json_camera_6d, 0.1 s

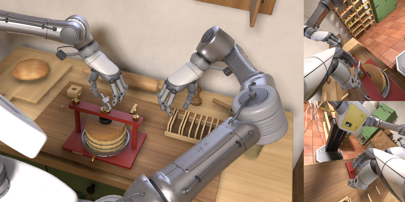R 80 23 1121, -8 78 62, -90 22 -39, 43, tips 14 21 134, 25 81 135, 6 81 135, -11 81 131. L -148 -11 1152, -7 78 62, -91 -31 28, 54, tips 13 -16 134, 25 -86 135, 6 -86 136, -11 -87 131. Base. Camera 929, 7 -78 -62
{"right": {"position": [0.080, 0.023, 1.121], "rotation": [0.438, 0.586, -0.682, -0.896, 0.217, -0.388], "gripper": 0.043, "thumb": [0.014, 0.021, 0.134], "index": [0.025, 0.081, 0.135], "middle": [0.006, 0.081, 0.135], "ring": [-0.011, 0.081, 0.131]}, "left": {"position": [-0.148, -0.011, 1.152], "rotation": [-0.413, 0.545, -0.730, -0.908, -0.309, 0.282], "gripper": 0.054, "thumb": [0.013, -0.016, 0.134], "index": [0.025, -0.086, 0.135], "middle": [0.006, -0.086, 0.136], "ring": [-0.011, -0.087, 0.131]}, "base": [0.000, 0.000, 0.000]}

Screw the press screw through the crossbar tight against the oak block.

{"right": {"position": [0.080, 0.023, 1.121], "rotation": [0.438, 0.586, -0.682, -0.896, 0.218, -0.388], "gripper": 0.043, "thumb": [0.014, 0.021, 0.134], "index": [0.025, 0.081, 0.135], "middle": [0.006, 0.080, 0.135], "ring": [-0.011, 0.081, 0.131]}, "left": {"position": [-0.166, -0.036, 1.142], "rotation": [-0.414, 0.543, -0.731, -0.908, -0.310, 0.283], "gripper": 0.054, "thumb": [0.013, -0.016, 0.134], "index": [0.026, -0.086, 0.135], "middle": [0.006, -0.086, 0.135], "ring": [-0.011, -0.087, 0.131]}, "base": [0.000, 0.000, 0.000]}
